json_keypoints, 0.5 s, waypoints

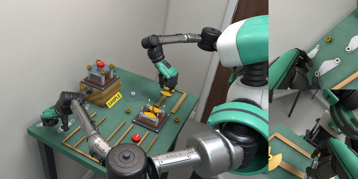R 396 -140 102, 1 1 -100, -100 1 -1, 14, tips 15 26 124, 15 67 126, 6 43 75, -10 40 66, -22 39 60. L 675 258 24, 0 1 -100, -100 7 1, 15, tips 17 -26 106, 17 -68 108, 7 -44 74, -10 -40 66, -22 -39 59. Base. Camera 127 748 709, 36 -74 -57, -87 -48 8
{"right": {"points": [395.0, -141.2, 222.2, 413.2, -140.2, 102.3, 379.2, -139.7, 102.0], "thumb": [15.1, 26.2, 124.4], "index": [15.5, 67.3, 125.7], "middle": [6.3, 43.1, 75.0], "ring": [-9.8, 40.1, 65.7], "little": [-21.7, 39.1, 59.8]}, "left": {"points": [675.7, 257.1, 143.7, 657.7, 259.1, 23.8, 692.6, 256.5, 23.6], "thumb": [17.0, -25.6, 106.4], "index": [17.2, -67.7, 108.1], "middle": [6.6, -43.5, 74.3], "ring": [-10.2, -40.2, 65.7], "little": [-21.7, -39.4, 59.3]}, "base": [0.0, 0.0, 0.000]}

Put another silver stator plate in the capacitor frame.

{"right": {"points": [395.1, -141.2, 222.1, 413.5, -140.2, 102.3, 379.1, -139.7, 102.0], "thumb": [15.3, 26.0, 124.4], "index": [15.4, 67.3, 125.7], "middle": [6.3, 43.0, 75.4], "ring": [-9.8, 40.1, 65.8], "little": [-21.5, 39.2, 59.9]}, "left": {"points": [675.9, 258.4, 117.6, 657.8, 259.8, -2.3, 692.9, 257.4, -2.4], "thumb": [16.8, -26.2, 106.5], "index": [17.2, -66.9, 108.0], "middle": [6.6, -43.5, 74.4], "ring": [-10.3, -40.2, 65.3], "little": [-21.4, -39.4, 59.4]}, "base": [0.1, 0.1, 0.000]}
